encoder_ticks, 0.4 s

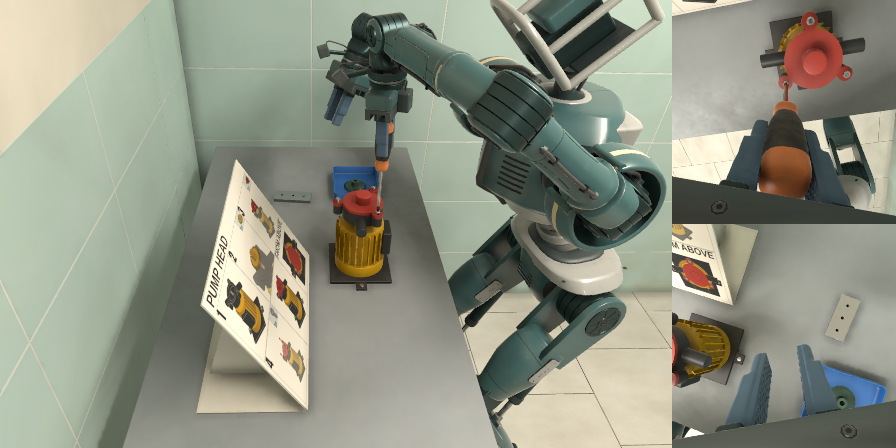R joints 107 78 -81 125 -84 87 29, 404 -288 278, 39 15 -91, 35 -94 -1, 24. L joints 129 9 -97 90 -49 93 46, 358 -25 338, -5 3 -100, -53 -85 0, 29. Torso joints 323. Base. Camera 644 824 808, -18 -78 -59, -98 20 3
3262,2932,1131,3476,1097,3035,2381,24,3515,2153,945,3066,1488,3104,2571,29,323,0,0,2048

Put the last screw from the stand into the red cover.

3263,2930,1132,3474,1098,3037,2381,24,3437,2149,1043,3079,1383,3180,1996,0,322,0,0,2048
